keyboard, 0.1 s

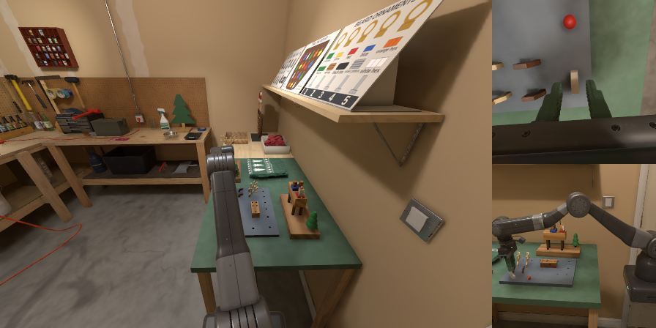R -104 607 848, 0 100 -8, -100 0 -3, 31. Base. Camera 693, 0 47 88, 100 0 0

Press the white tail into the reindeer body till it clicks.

> f6 w1
